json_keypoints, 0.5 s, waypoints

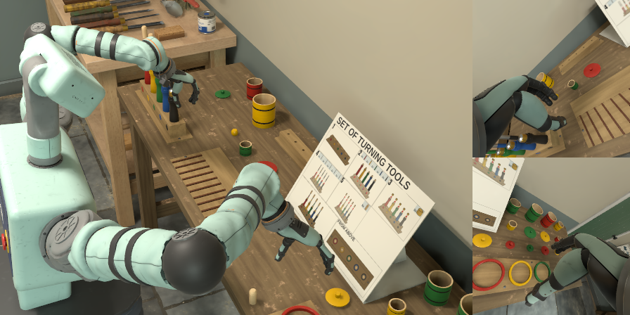R 463 -323 265, 0 0 -100, 78 -63 0, 81, tips 13 -10 103, 18 89 104, 3 90 105. L 472 395 242, 0 1 -100, -98 -21 0, 31, tips 13 -17 105, 20 -62 105, 5 -61 105. Base. Camera -7 -1075 1146, 32 75 -58, 92 -40 0
{"right": {"points": [463.3, -322.9, 385.1, 424.0, -291.0, 265.2, 502.1, -354.3, 264.9], "thumb": [12.6, -10.4, 103.3], "index": [17.8, 89.0, 104.3], "middle": [3.4, 89.6, 105.3]}, "left": {"points": [471.8, 393.9, 361.9, 446.9, 389.8, 241.8, 497.0, 400.4, 242.0], "thumb": [12.5, -17.5, 104.6], "index": [20.4, -61.6, 105.4], "middle": [4.8, -61.0, 105.3]}, "base": [0.0, 0.0, 0.000]}

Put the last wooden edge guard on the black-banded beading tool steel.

{"right": {"points": [463.3, -323.1, 384.9, 424.1, -291.1, 265.1, 502.3, -354.4, 264.8], "thumb": [12.6, -10.3, 103.3]}, "left": {"points": [458.1, 211.6, 317.1, 433.0, 216.6, 197.1, 483.3, 206.2, 197.2], "thumb": [12.7, -17.5, 104.6]}}
